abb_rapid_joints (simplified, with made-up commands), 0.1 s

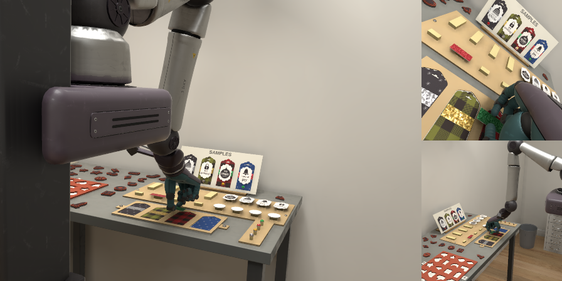R joints 3 70 11 113 15 -41 -16, 489 55 12, 0 -1 -100, 100 -3 0, 5, tips 17 32 106, 18 61 108, 6 43 69, -10 41 61, -21 40 55. Torso joints 832. Base. Camera -393 -373 348, 92 36 -15, 37 -93 6
MoveAbsJ [3.1,69.7,10.9,113.0,15.1,-41.3,-15.8], v10, fine, tool0;
g_MoveTo 4.8;
Set_thumb [17.4,32.1,106.2];
Set_index [18.0,60.7,107.5];
Set_middle [6.3,43.2,69.2];
Set_ring [-9.7,40.8,61.0];
Set_little [-21.1,39.7,55.3];
Set_torso [832.4];
Set_base [0.0,0.0,0.0];

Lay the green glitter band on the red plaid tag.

MoveAbsJ [6.7,71.7,10.1,114.3,10.4,-43.7,-14.5], v200, fine, tool0;
g_MoveTo 2.8;
Set_thumb [17.4,33.1,106.2];
Set_index [18.1,58.9,106.9];
Set_middle [6.2,43.2,69.0];
Set_ring [-9.8,40.9,62.1];
Set_little [-20.6,39.7,55.6];
Set_base [0.0,0.1,0.0];
